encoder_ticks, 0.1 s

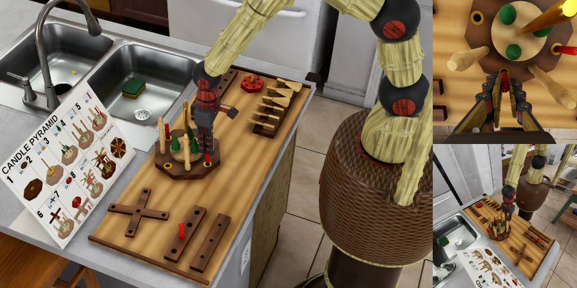R joints -6 17 40 93 0 29 6, 554 58 112, 1 0 -100, 1 -100 0, 12. Torso joints 424. Base. Camera 94 1247 1385, 24 -67 -70, -94 -34 0
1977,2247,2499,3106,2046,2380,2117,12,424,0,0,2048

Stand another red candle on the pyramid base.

1974,2251,2506,3107,2036,2362,2129,0,424,0,0,2048
